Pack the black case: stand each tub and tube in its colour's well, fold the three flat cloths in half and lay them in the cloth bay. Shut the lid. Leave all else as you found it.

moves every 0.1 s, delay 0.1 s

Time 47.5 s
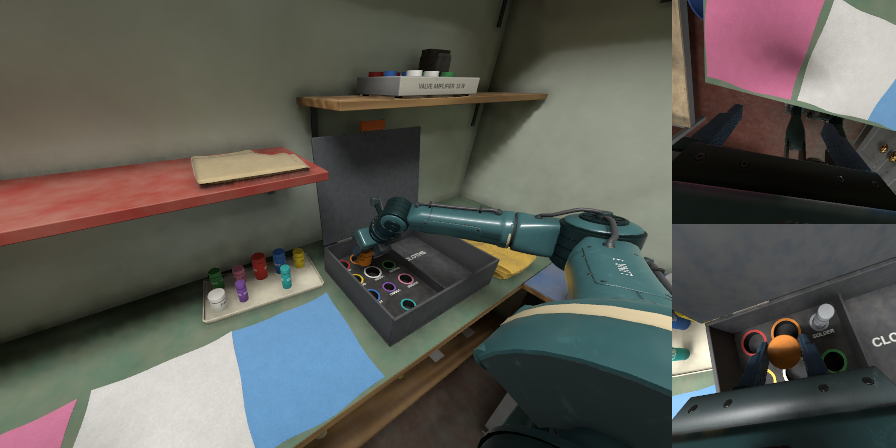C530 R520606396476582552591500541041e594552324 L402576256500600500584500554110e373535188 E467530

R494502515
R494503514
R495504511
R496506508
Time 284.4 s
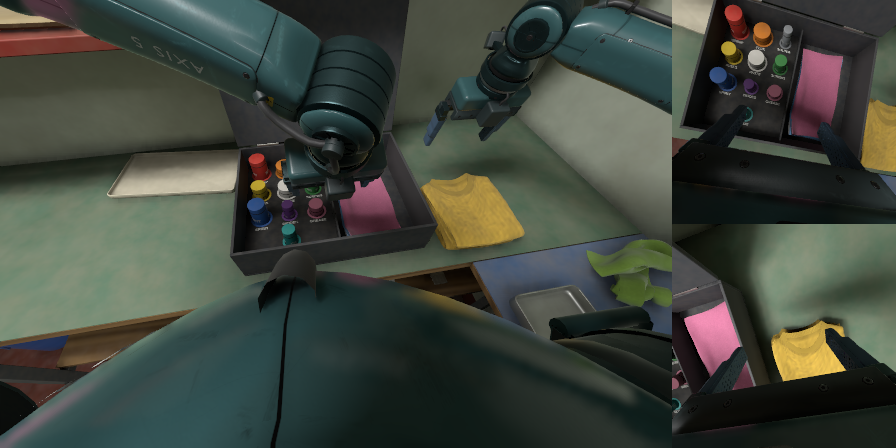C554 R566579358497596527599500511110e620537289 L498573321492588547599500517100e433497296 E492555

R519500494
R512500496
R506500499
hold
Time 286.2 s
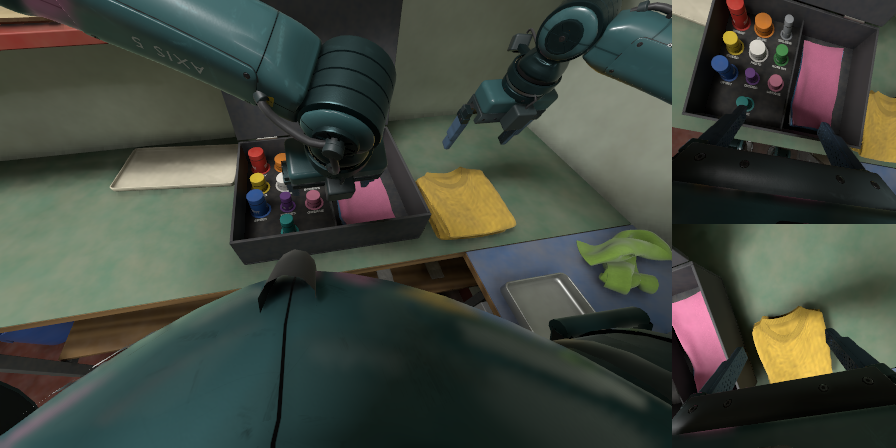C554 R572579356497596527599500511110e622537285 L498573321492588547599500517100e433497296 E492555

hold
hold
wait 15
L500498502502500500500
L499495505504500501500
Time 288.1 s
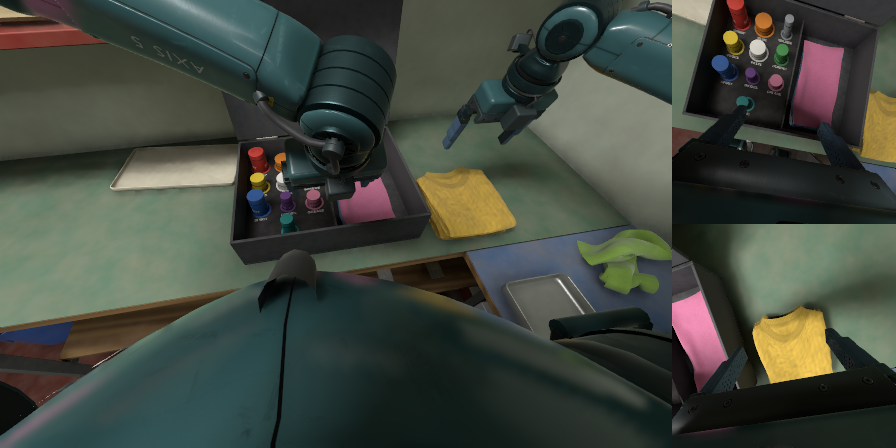C554 R572579356497596527599500511110e623537285 L498573321492588547599500517100e433496296 E492555

L499490508507500502500
L499486511511500502500
L498483514514500502500
L497481517515500502500
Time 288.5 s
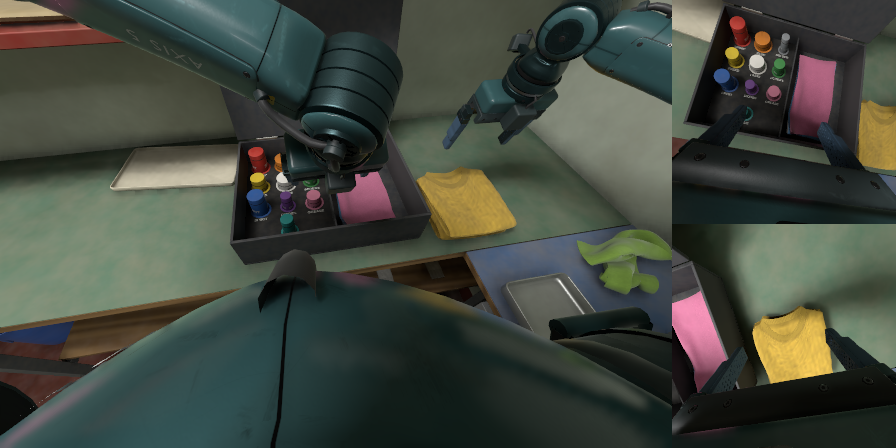C554 R572579356497596527599500511110e622537285 L497568325490581558599500517100e435492293 E492555

L497479517516500503500
L498479517516500503500
L498479517516500503500
L498478517517500503500
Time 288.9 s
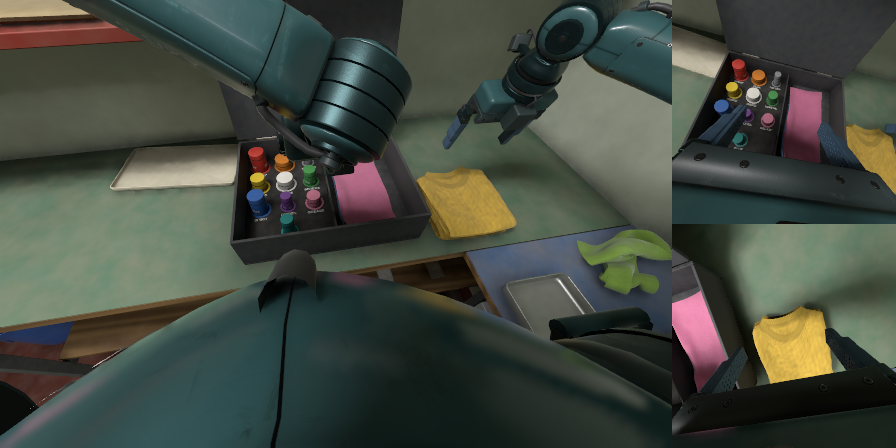C554 R572579356497596527599500511110e622537285 L496559332487564576599500517100e438488290 E492555

L498478516517500503500
L498478516517500503500
L498478516516500503500
L498478516516500503500
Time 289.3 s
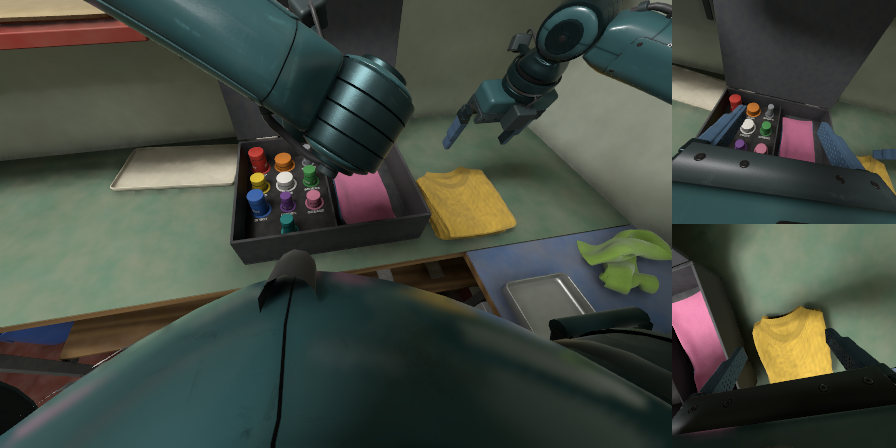C554 R572579356497596527599500511110e622537285 L495549340485542590599500517100e442484287 E492555

L498478518516500503500
L497477520517500503500
L496478524517500503500
L495478529516500503500
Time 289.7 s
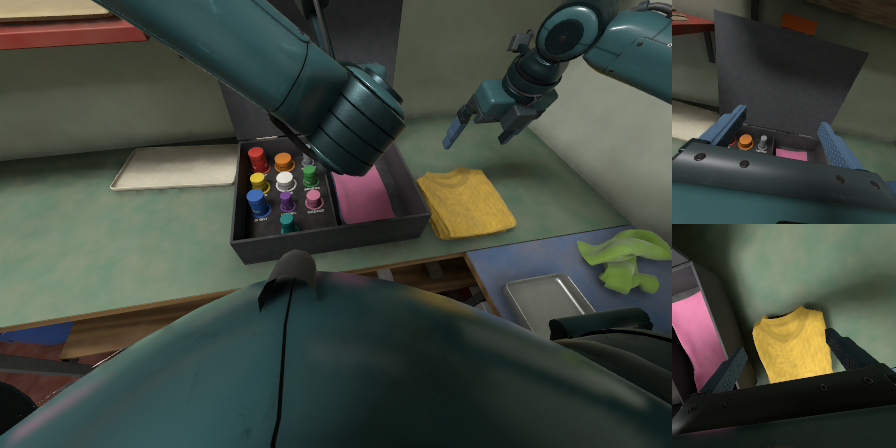C554 R572579356497596527599500511110e622537285 L494539348483517597599500517100e446483286 E492555

L495478534516500503500
L495478536516500503500
L494478537516500503500
L494478537516501503500
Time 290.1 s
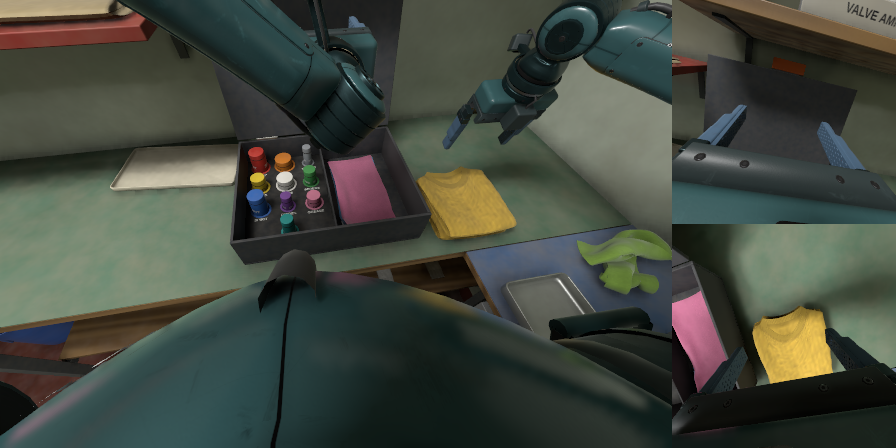C554 R572579356497596527599500511110e622537285 L492529363482492598598500518100e449486288 E492555

L494479536515501502500
L495481534513500502500
L495483532509500502500
L495486529506500501500
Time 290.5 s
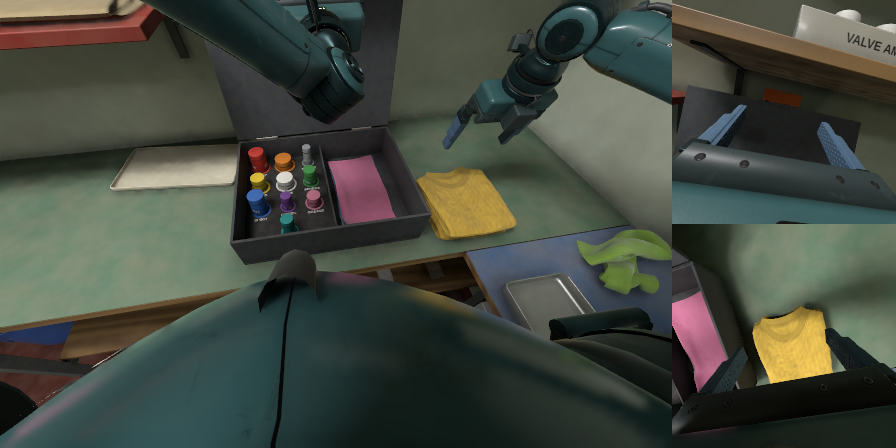C554 R572579356497596527599500511110e623537285 L490520379484471594599500517100e451491292 E492555

L495490525
L497494520501500500500
L498496513
L499498508
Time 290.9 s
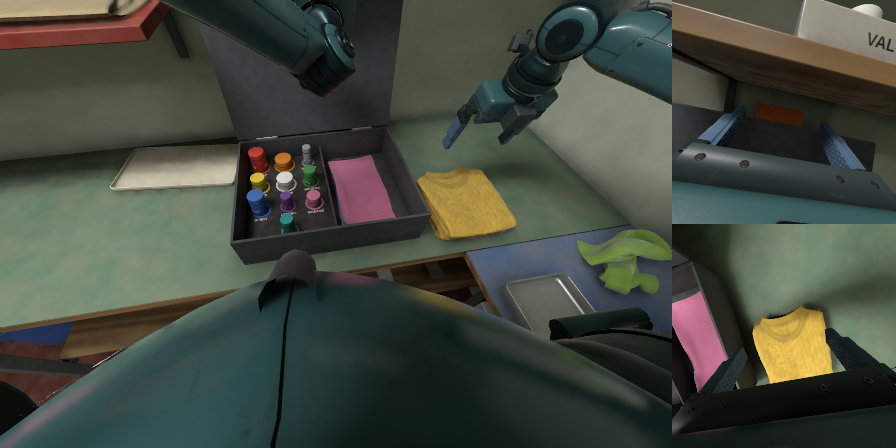C554 R572579356497596527599500511110e623537285 L488515389484466593598500517100e452494294 E492555

L499499504
hold
hold
hold
hold
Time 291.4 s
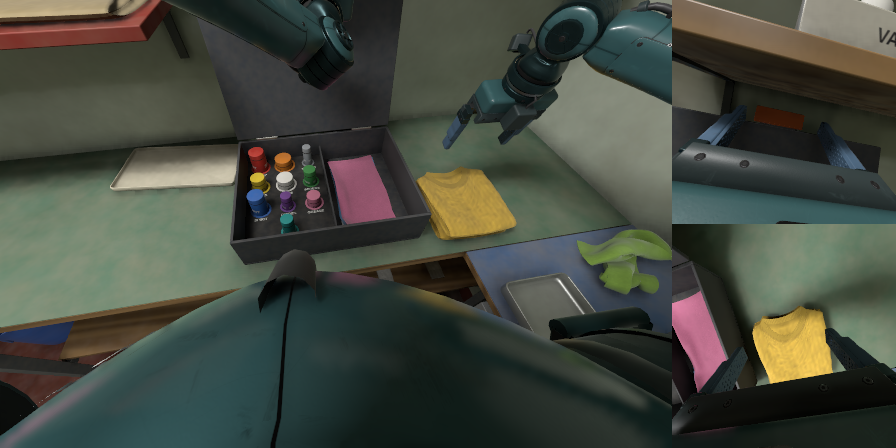C554 R572579356497596527599500511110e623537285 L488515390484467593598500517100e452494294 E492555

L499500502
L498500505
L497500510499500500500
L496500513
L495499514e491510507
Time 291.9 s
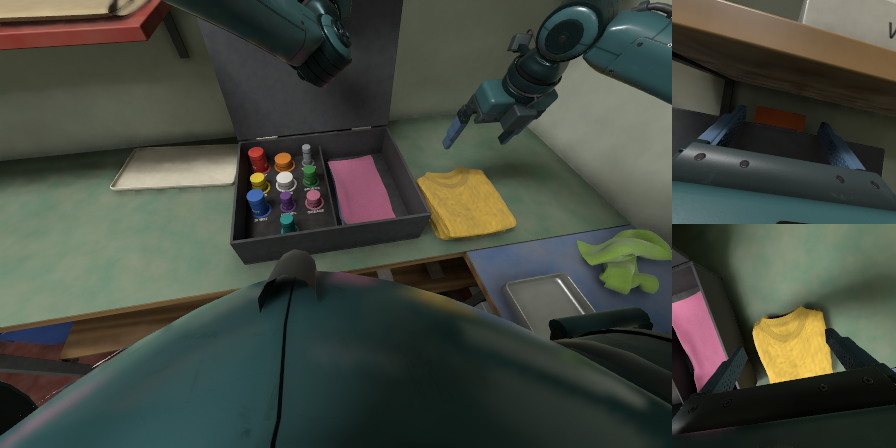C554 R572579356497596527599500511110e622537285 L487515394484467593598500517100e451496295 E492555

L495498515500501500500
L495497515
L498496513
L499496511
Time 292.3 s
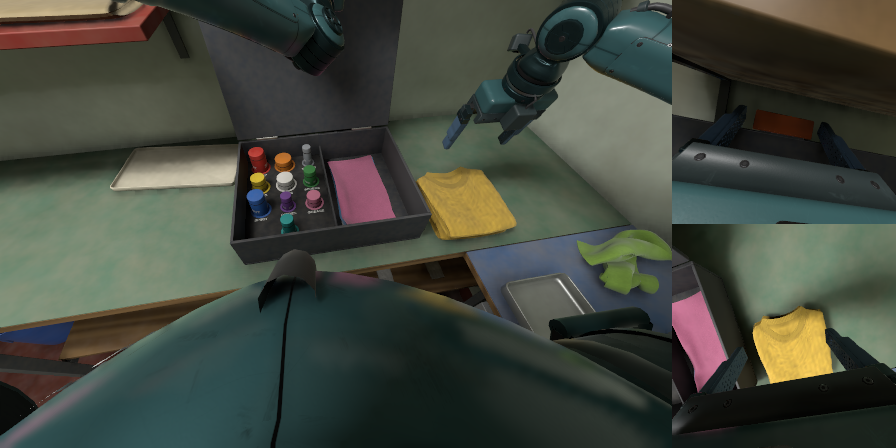C554 R572579356497596527599500511110e623537285 L485514400484467593599500517100e450500298 E492555

L498497510
L498498507
L500499504
L500499502
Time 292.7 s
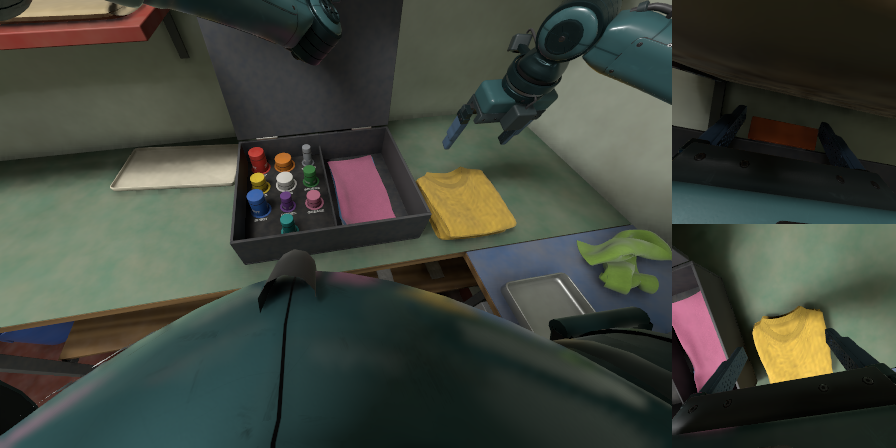C554 R572579356497596527599500511110e623537285 L484513404484467593599500517100e450501299 E492555

hold
hold
L500500500500500500497
hold
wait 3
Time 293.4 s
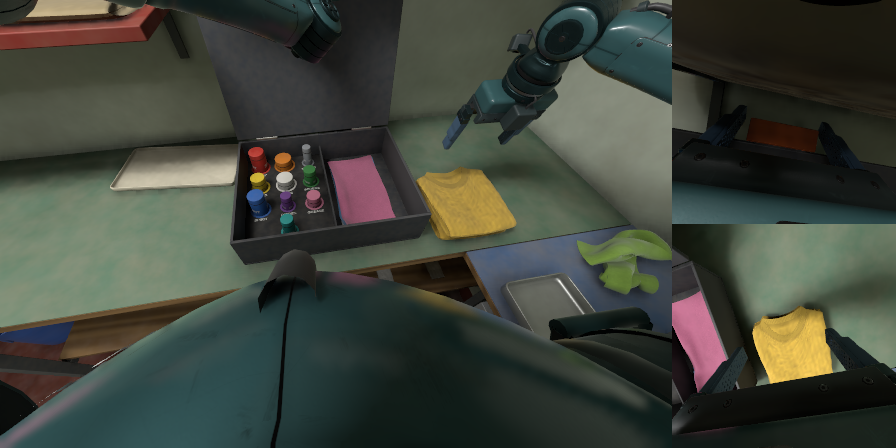C554 R572579356497596527599500511110e623537285 L484513404484467593599500517100e450501299 E492555

hold
L500500500500500500497
hold
L500500500500500500497
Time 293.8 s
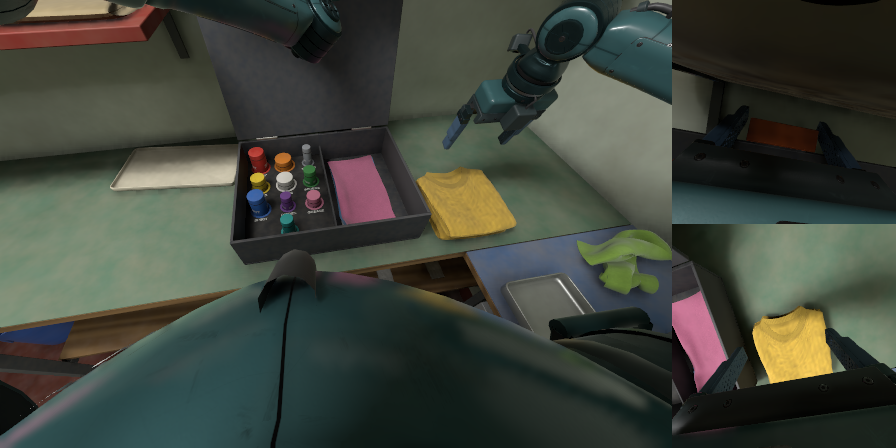C554 R572579356497596527599500511110e623537285 L484513404484467593599500517094e450501299 E492555

hold
L500500500500500500497
hold
L500500500500500500497
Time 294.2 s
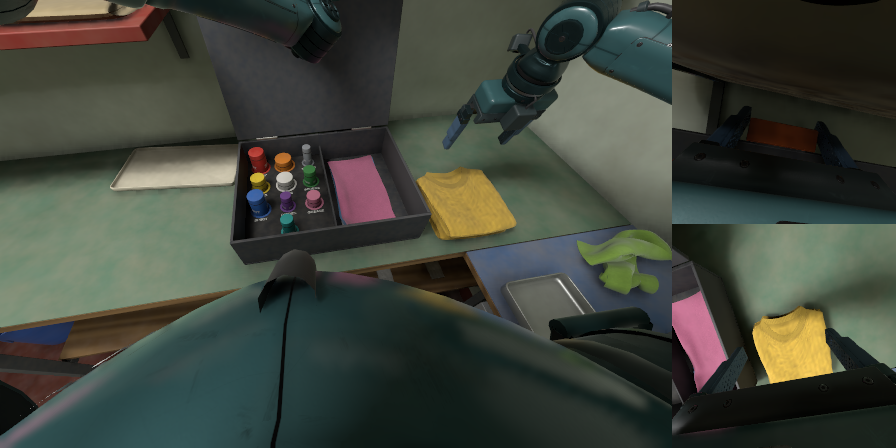C554 R572579356497596527599500511110e623537285 L484513404484467593599500517088e450501299 E492555

hold
L500500500500500500497
hold
L500500500500500500497
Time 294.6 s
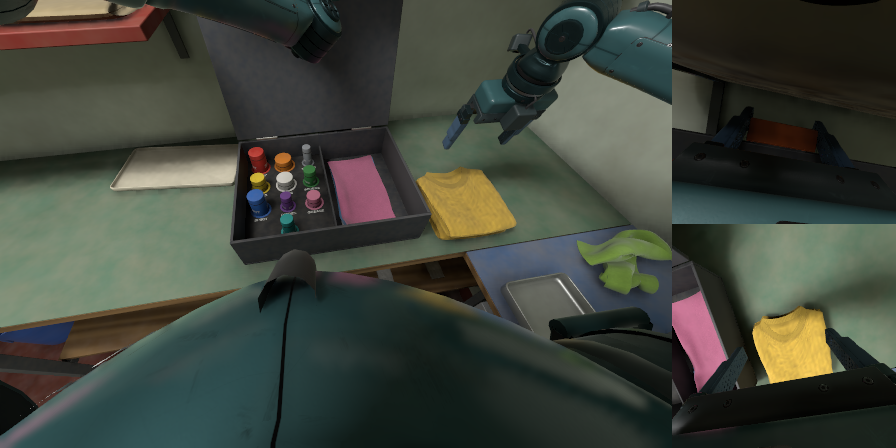C554 R572579356497596527599500511110e623537285 L484513404484467593599500517082e450501299 E492555

hold
L499500500500500500497
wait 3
L500500498
L500499495
L501498489
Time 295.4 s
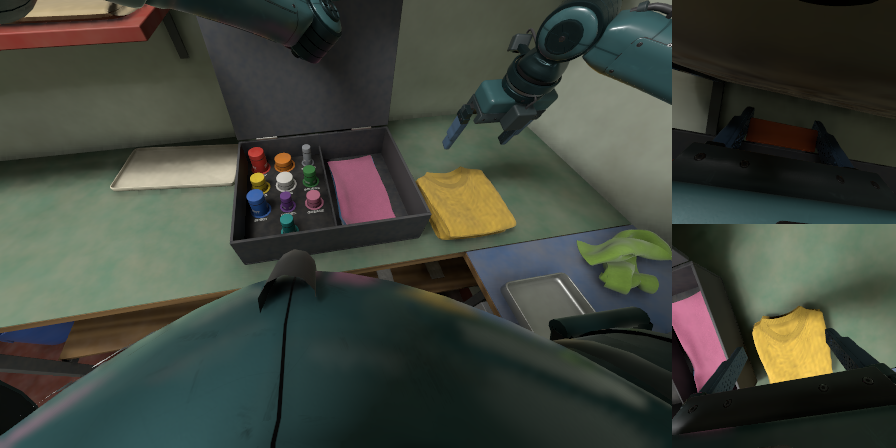C555 R572579356497596527599500511110e622537285 L484512404484467593599500516080e450501298 E492555

L502498485
L503498482
L503498480
L503499479
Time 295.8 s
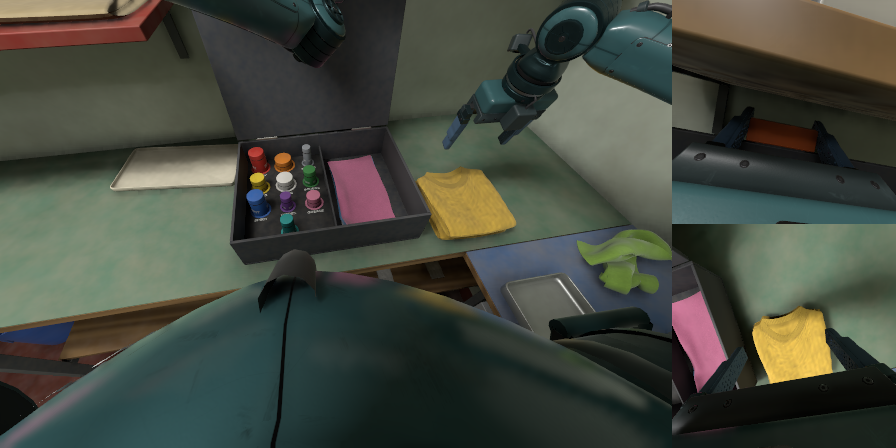C554 R572579356497596527599500511110e622537285 L485512397484467593599500517080e449496296 E492555

L503499479
L503500479
L504500479
L503501479498500500500
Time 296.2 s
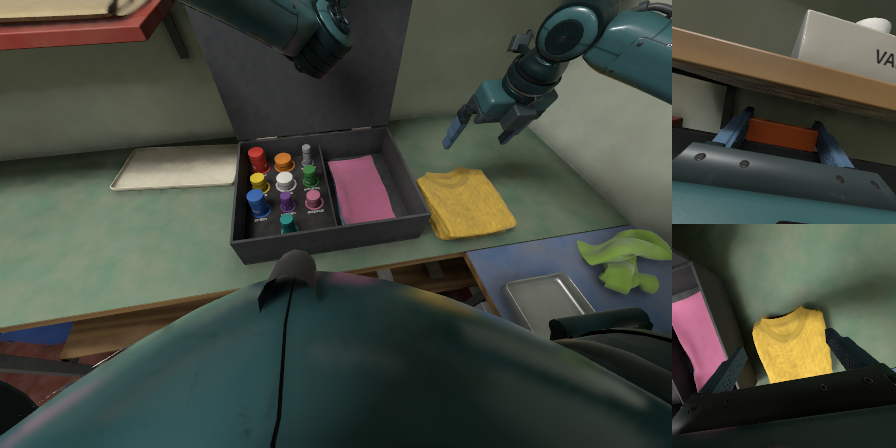C554 R572579356497596527599500511110e622537285 L487512387484467593599500517080e448491293 E492555

L503501479496500499500
L503502480495501499500
L503503480494500499500
L503503479493500499500
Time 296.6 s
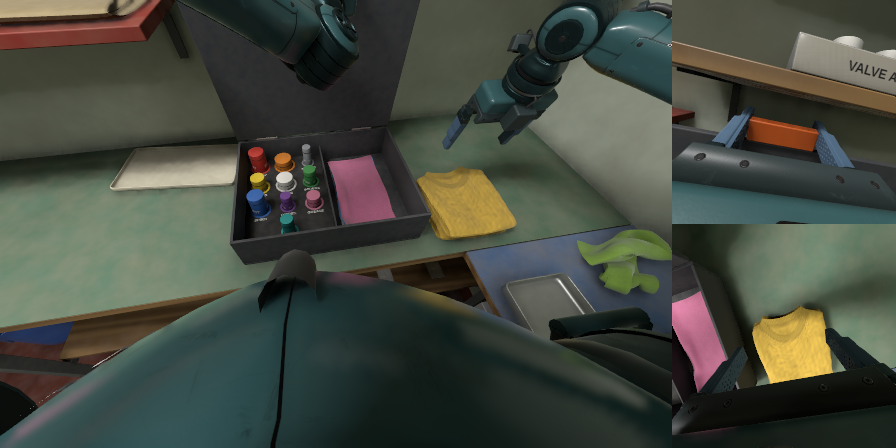C555 R572579356497596527599500511110e622537285 L489513378484473595599500517080e446487289 E492555

L504504479493501499500
L504504480493500499500
L504504480493500499500
L504505479494501499500
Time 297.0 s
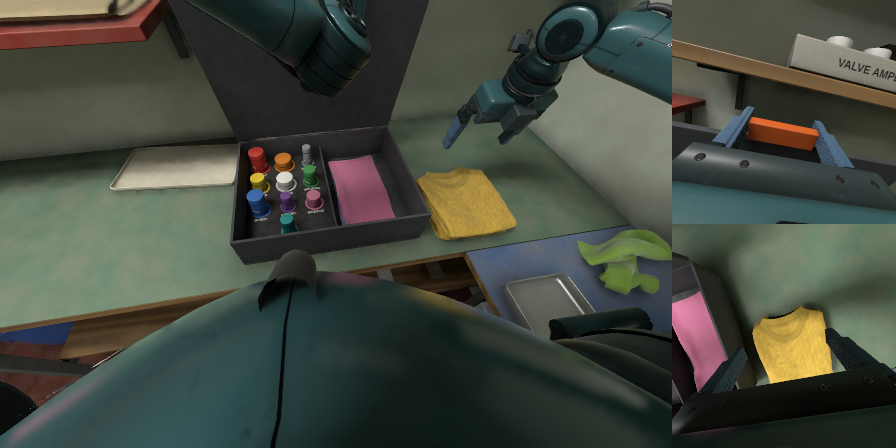C555 R572579356497596527599500511110e623537285 L490516369483484597599500517080e444483286 E492555

L504505479494501499500
L503506479493500499500
L503505480493500499500
L504506480493500499500
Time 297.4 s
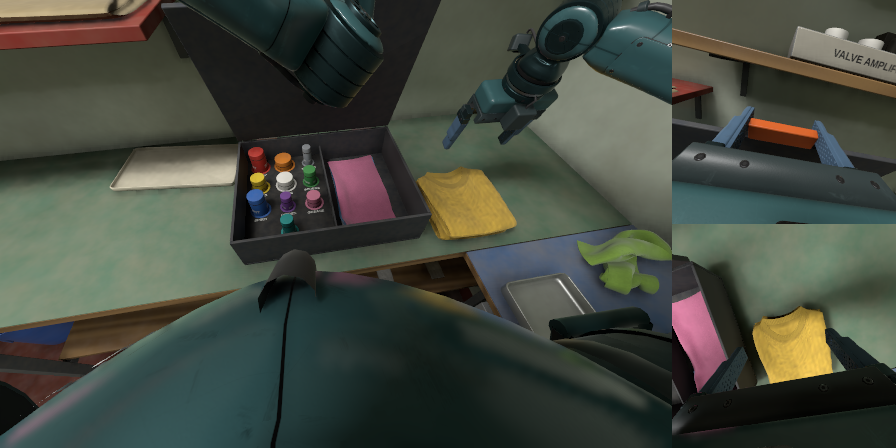C555 R572579356497596527599500511110e622537285 L492519361483495598599500517080e443480283 E492555

L504506479494500499500
L504506481495501499500
L503505484495501499500
L502504487496500499500
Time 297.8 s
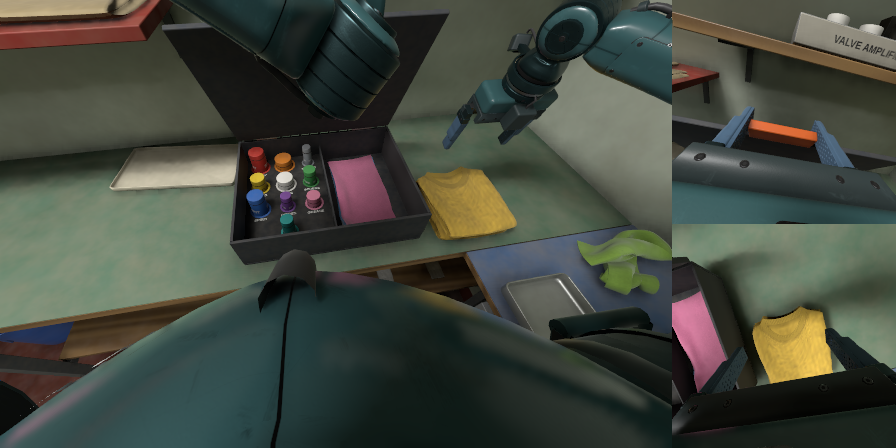C555 R572579356497596527599500511110e622537285 L493523353483504598599500517080e442479282 E492555

L501501492498500500500
L501499495
hold
hold
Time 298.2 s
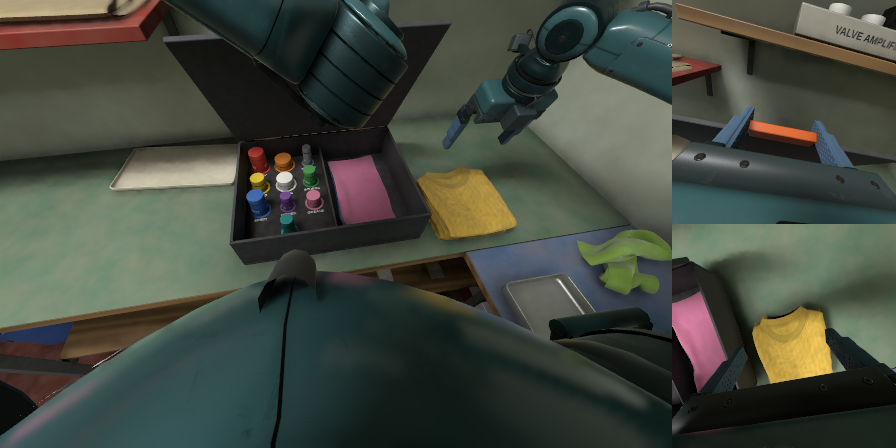C555 R572579356497596527599500511110e622537285 L493525351483508598599500517080e442479282 E492555

hold
L501499496499500500500
L501501493
L502505489497501499500
L503508485495500499500
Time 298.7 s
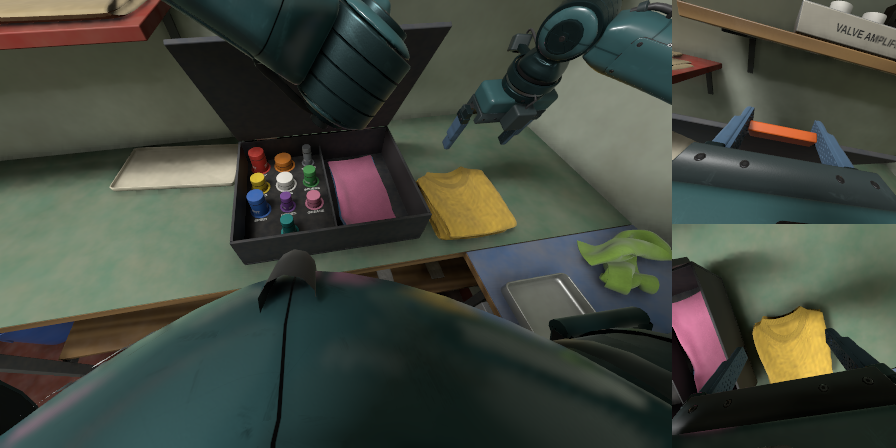C555 R572579356497596527599500511110e622537285 L494526349483509598599500517080e442479282 E492555

L503511483493500499500
L503514481492500499500
L503515481492500499500
L503516481492500499500
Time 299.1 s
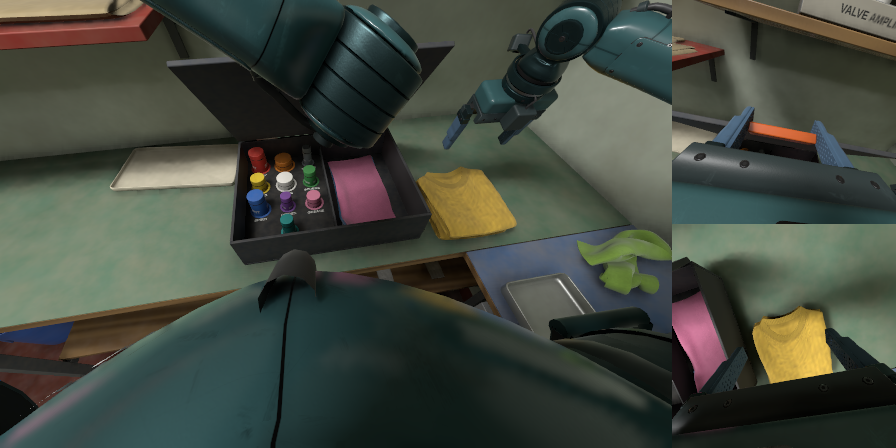C555 R572579356497596527599500511110e622537285 L495531342483520597599500517080e442479282 E492555

L503517481492500499500
L503517481492500499500
L503517482491500498500
L503518483491500498500
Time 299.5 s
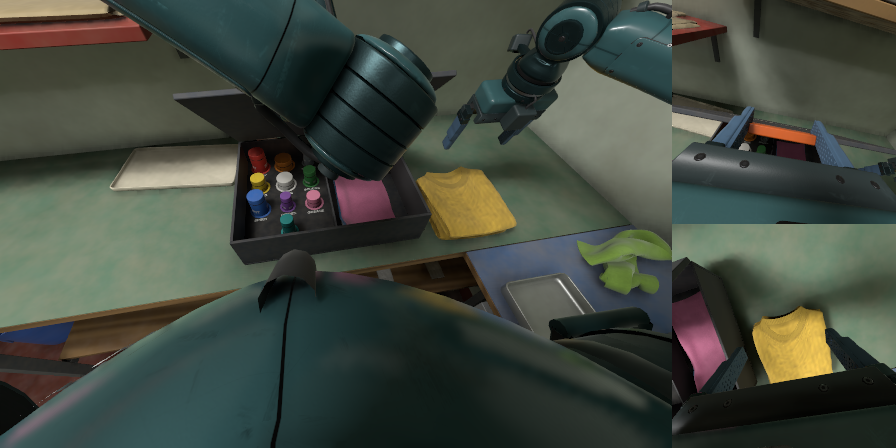C555 R572579356497596527599500511110e622537285 L496539335484531594599500517080e442481283 E492555

L503517483492500499500
L503517483492500499500
L503517484492500499500
L503518484492500499500
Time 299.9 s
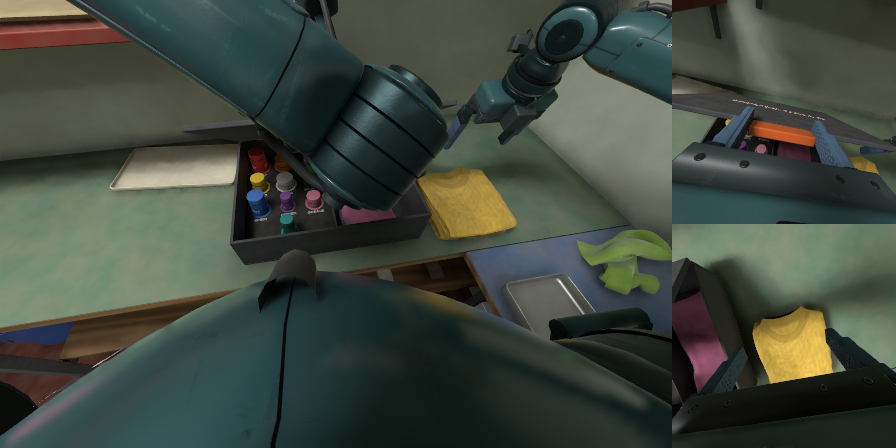C555 R572579356497596527599500511110e623537285 L497546328485542590599500517080e444483285 E492555

L503519484492500499500
L503519484492500499500
L503519485491501499500
L503521486491501499500e503506505
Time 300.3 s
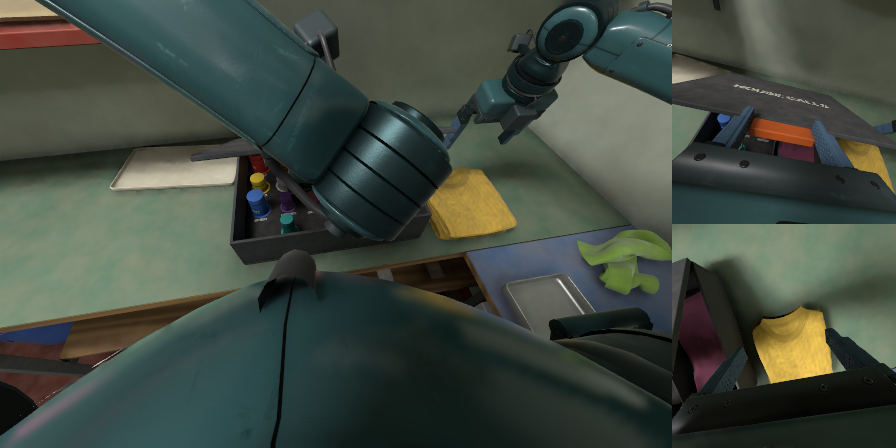C555 R572579356497596527599500511110e623537285 L498555323486552584599500517080e445486288 E492555

L503520486492500499500
L503519487492500499500
L502519489492500498500
L502516490493500499500
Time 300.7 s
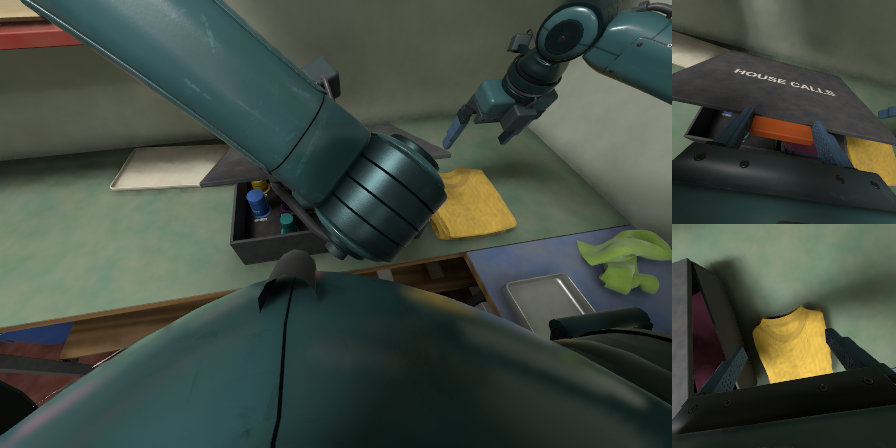C555 R572579356497596527599500511110e623537285 L499564318487561578599500517080e446489291 E492555

L502511492495500499500
L501506494
L501503496498500500500
hold
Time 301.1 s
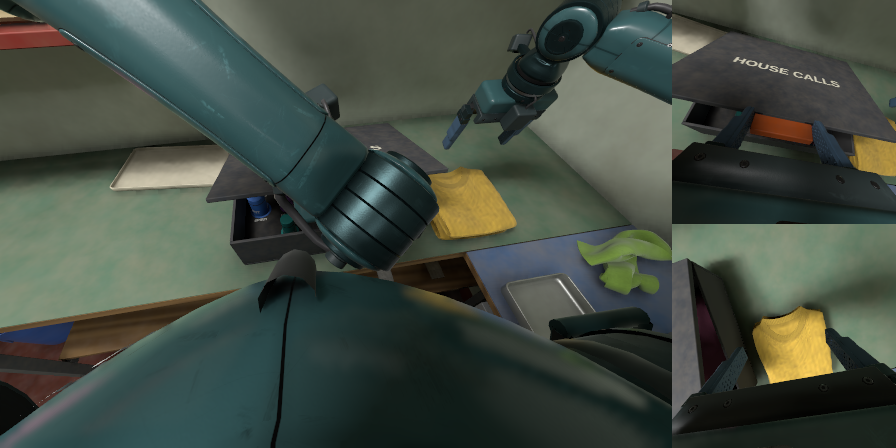C555 R572579356497596527599500511110e622537285 L499569316487565575599500517080e447491292 E492555

hold
L501500497499500500506
L501502497
L501506496498500500500
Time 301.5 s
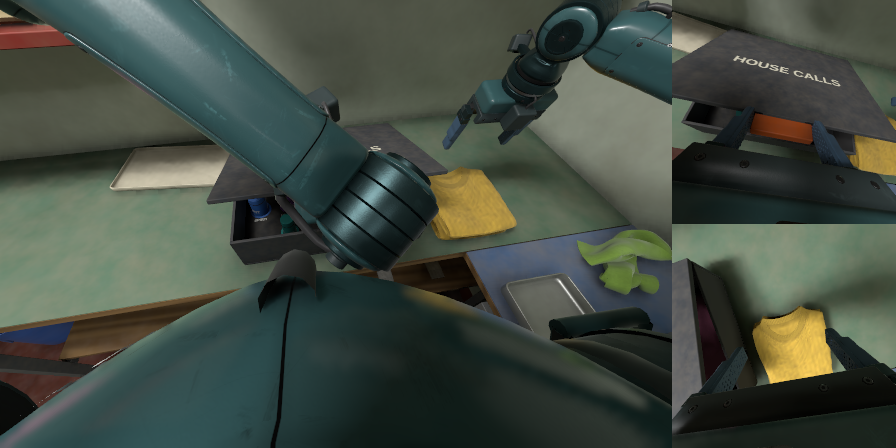C555 R572579356497596527599500511110e623537285 L499569316487566574599500517080e447491293 E492555

L501510496
L501512496497500499500
L501514496497500499500
L501515496497500499500
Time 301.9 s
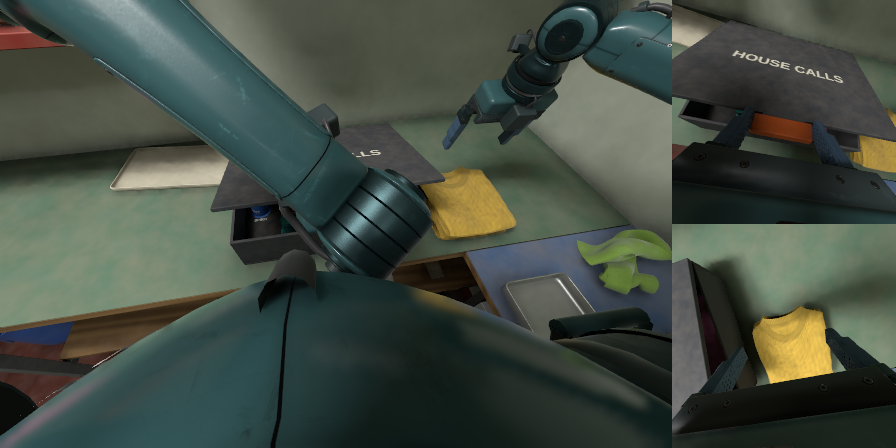C554 R572579356497596527599500511110e622537285 L500574315488568572599500517080e448494295 E492555

L501514497497500499500
L501514497497500499500
L501514497
L501514498497500499500
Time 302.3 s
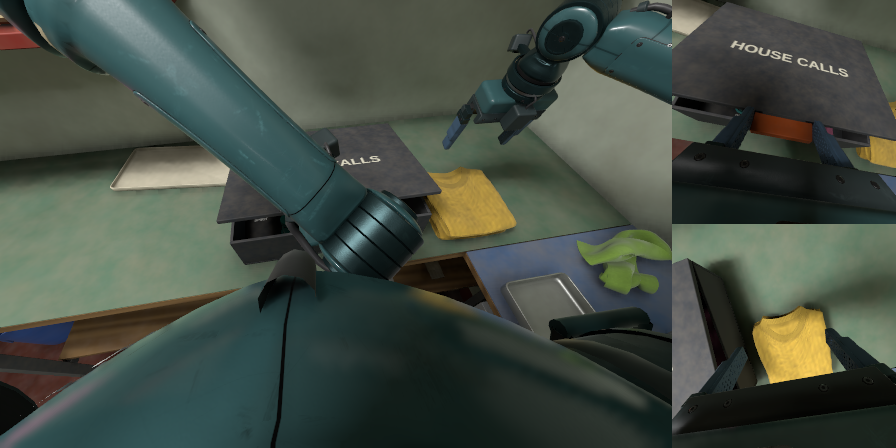C554 R572579356497596527599500511110e623537285 L500581313488570570599500517080e450498297 E492555

L501514498
L500514498497500499500
L500515498497500499500
L500514499
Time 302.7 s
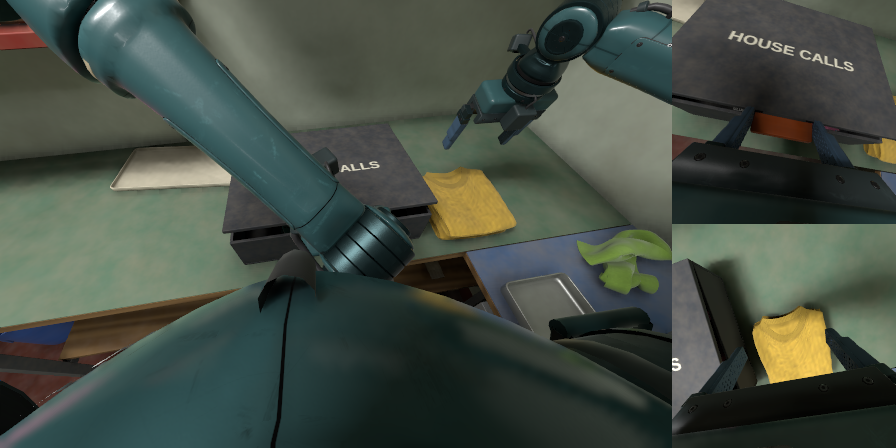C554 R572579356497596527599500511110e622537285 L500587313488573567599500517080e452502299 E492555

L500513499498500499500
L501513499497500499500
L500511499
L500508500498500499500
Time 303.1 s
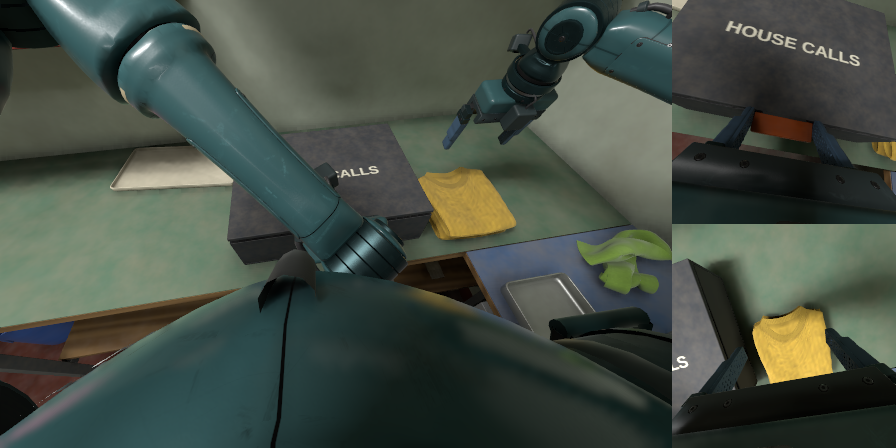C554 R572579356497596527599500511110e623537285 L500593312489574566599500517080e453505300 E492555

L500505500
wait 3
L500504500
hold
hold
L500504500498500499515
L500502499498500499530
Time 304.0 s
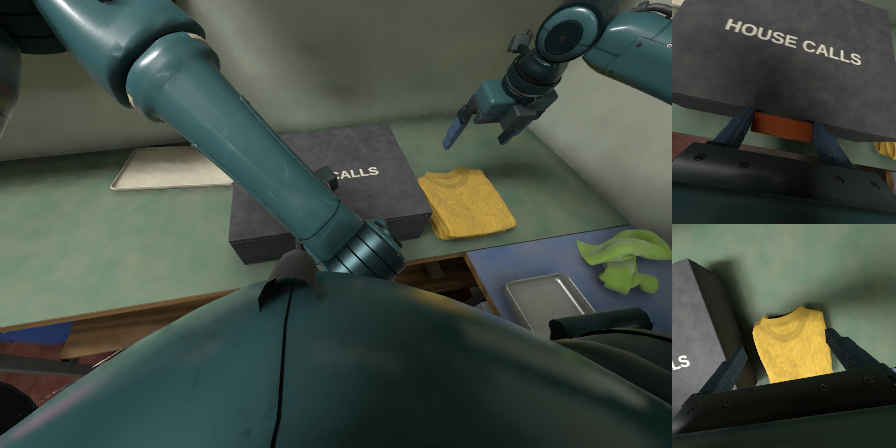C554 R572579356497596527599500511110e623537285 L500593312489574566599500517080e453505300 E492555

hold
L499501501499500500500
hold
hold
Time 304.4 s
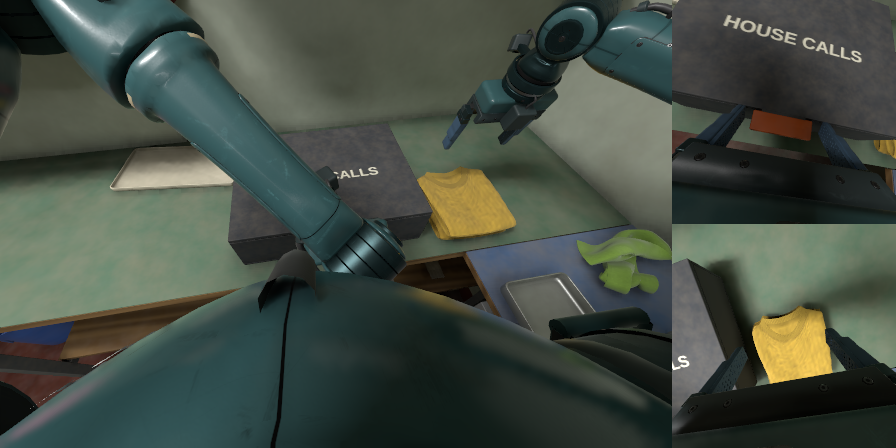C554 R572579356497596527599500511110e622537285 L500593312489575565599500517110e453505300 E492555

hold
L499500501
L499498501
L500495500499500499500
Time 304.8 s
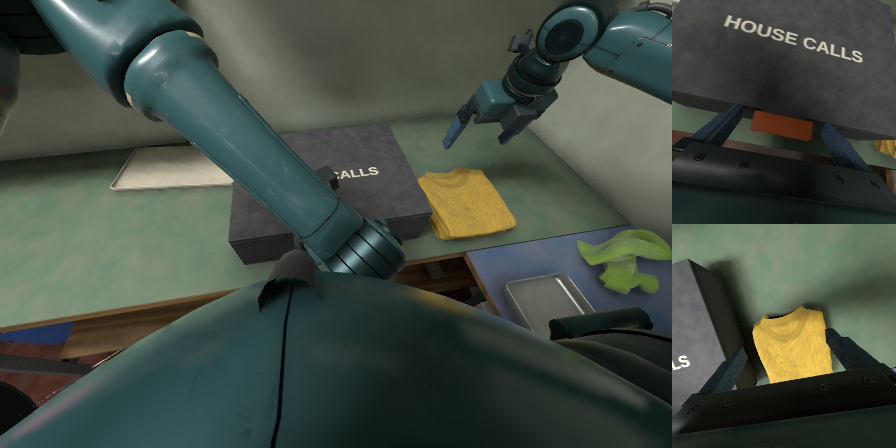C554 R572579356497596527599500511110e622537285 L500593312489576564599500517110e452505300 E492555

L501490499498500499500
L500486498496500500500
L496482497495500499500
L492480496494500498500
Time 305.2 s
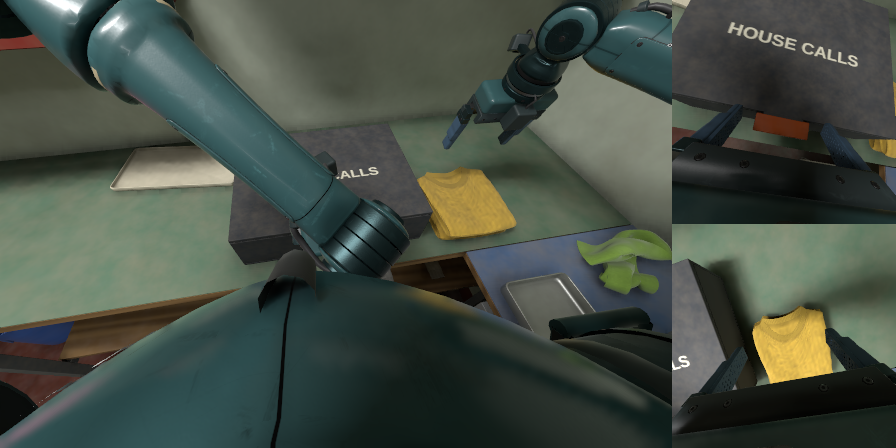C554 R572579356497596527599500511110e622537285 L499587311490579560599500517110e447502299 E492555

L484479496492500499500
L476480496490500499500
L469480496488500498500
L464480495487500498500
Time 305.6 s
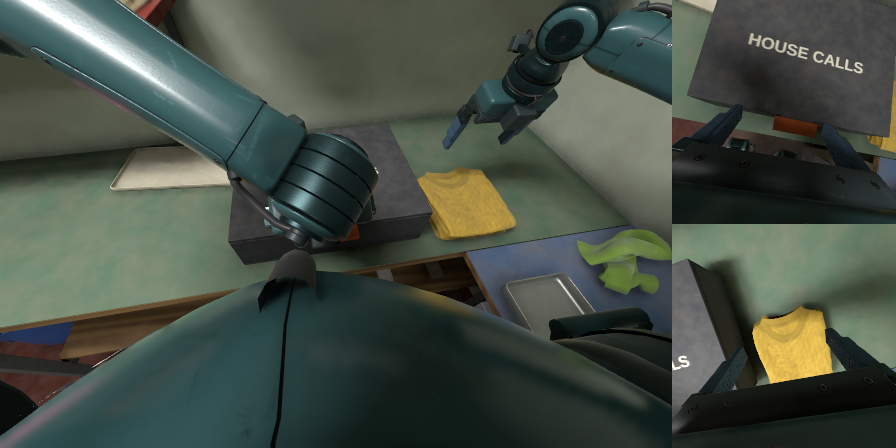C554 R572579356497596527599500511110e622537285 L490578309492588548599500517110e427498295 E492555

L460482494488500498500
L459486493489500498500
L456490493491499499500e448506472
L453494493492499500500e450509468
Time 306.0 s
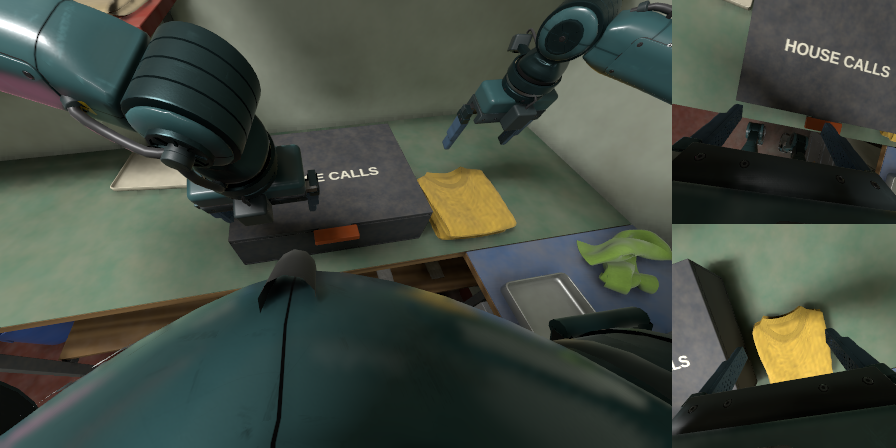C554 R572579356497596527599500511110e623537285 L471571306495594533599499517110e402499285 E492555

L452497491493500500500e452514464
L451498491493500499500e454518460
L451498492493499499500
L451499492493499500500
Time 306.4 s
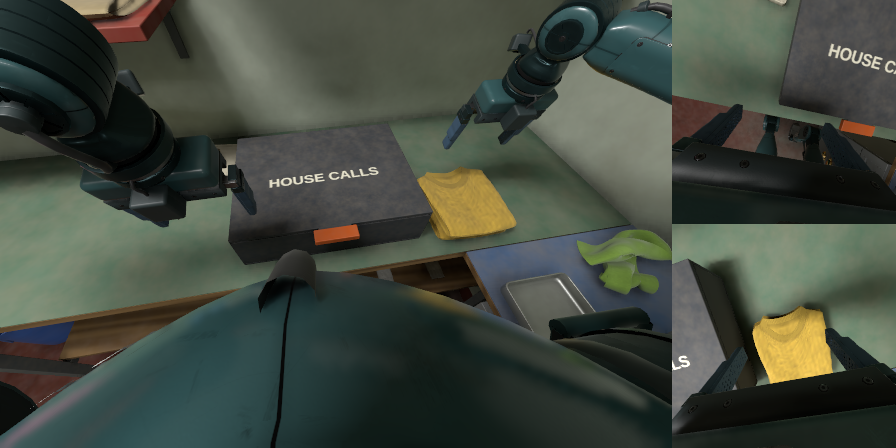C554 R572579356497596527599500511110e623537285 L450570303497597522599499517110e381507267 E492555

L450499491493500500500
L452498491494500500500
L456498492495499500500
L463498494495499500500
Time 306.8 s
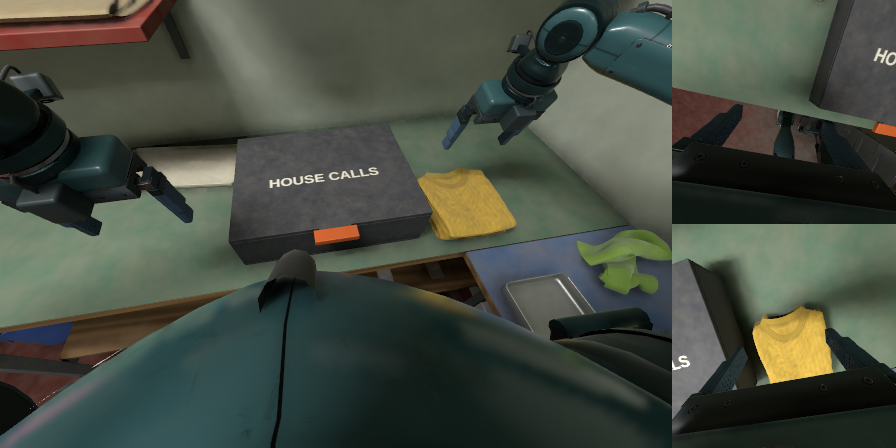C554 R572579356497596527599500511110e623537285 L429570299499599513599499517110e369519248 E492555

L473499496496500500500
L483500498498500501500
L492500499
hold
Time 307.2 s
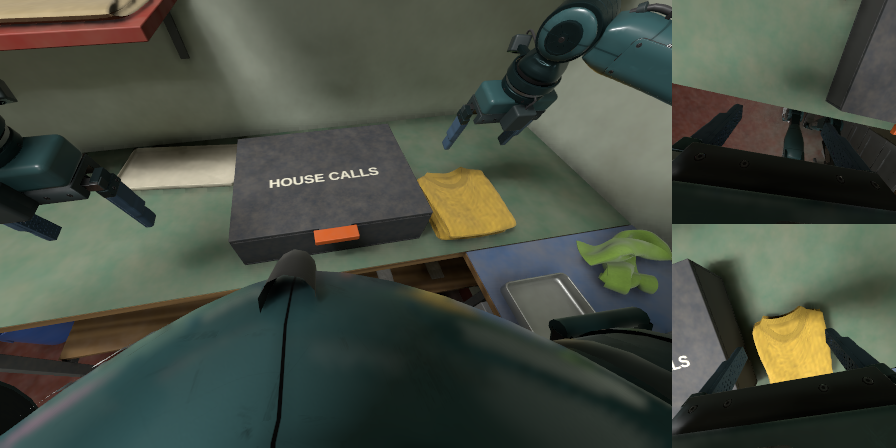C554 R572579356497596527599500511110e623537285 L421570297499600510599500517110e367524242 E492555

hold
L500500501499500500500
hold
L500500500500500500500
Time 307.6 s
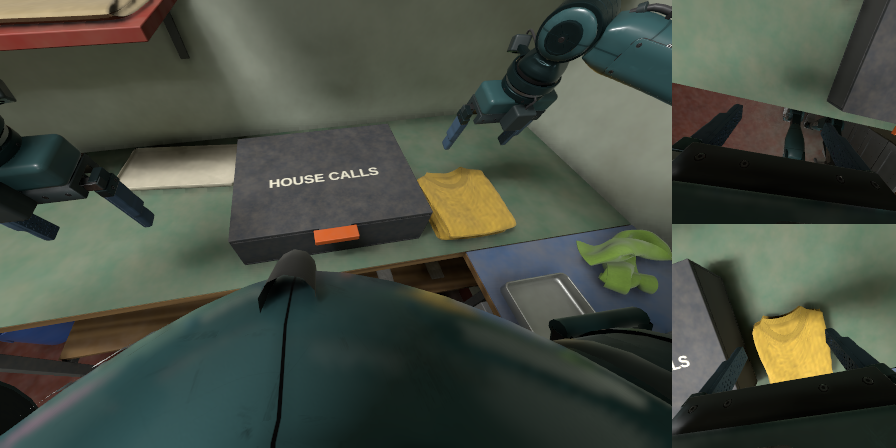C554 R572579356497596527599500511110e623537285 L421569298499600509599500517110e367523242 E492555

hold
hold
hold
hold
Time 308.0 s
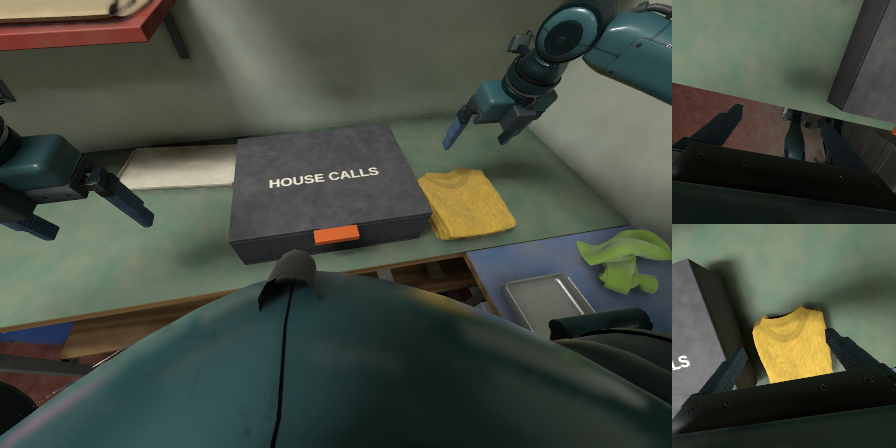C554 R572579356497596527599500511110e623537285 L421569298498600509599500517110e367523242 E492555

hold
hold
hold
hold
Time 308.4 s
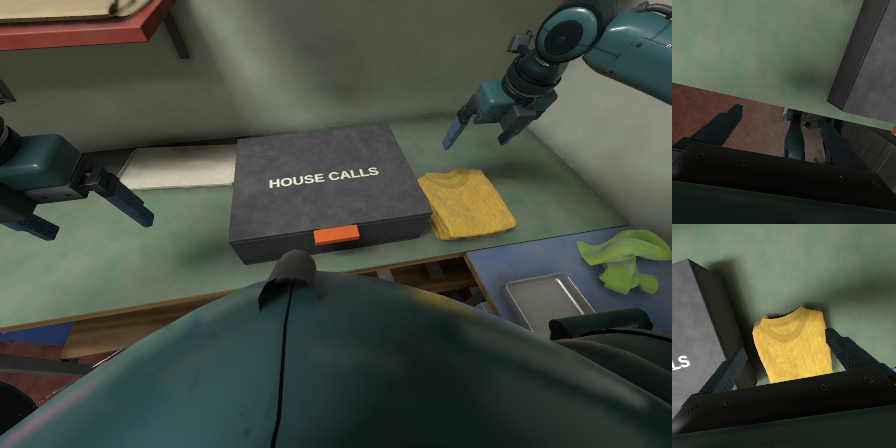C554 R572579356497596527599500511110e623537285 L421569298498600509599500517110e367523242 E492555

hold
